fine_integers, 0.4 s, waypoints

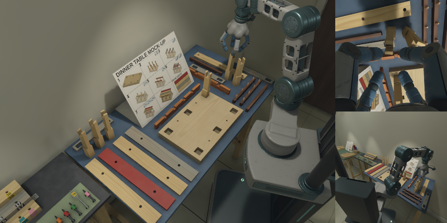R 302 -440 1040, 4 -1 -100, -16 99 -1, 46, tips 0 -32 157, 32 0 158, 0 32 158, -33 0 158. Base. Camera 342 727 1881, 16 -63 -76, -97 -24 0
30155,-44042,104049,-2444,30958,-177,4594,0,-3245,15749,3230,0,15756,0,3249,15772,-3293,0,15792,0,0,0

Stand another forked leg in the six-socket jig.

29574,-45837,101849,-2134,31361,-50,4722,0,-3311,15746,3197,0,15667,0,3241,15778,-3306,0,15700,23,0,5
